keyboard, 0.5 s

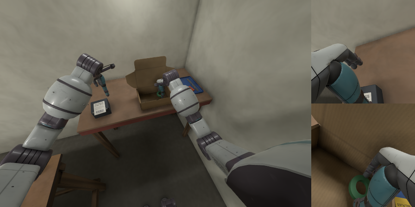R 44 606 665, 1 100 0, -28 1 96, 39, tips 21 17 153, 21 97 154, 8 55 79. L -362 470 556, 0 100 0, 67 0 -75, 119, tips 21 14 152, 30 -130 154, 6 -130 154. Base. Camera 664, 0 75 67, 100 0 0

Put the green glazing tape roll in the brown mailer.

R> f26 z2 thumb -1 -16 2 index -2 15 2
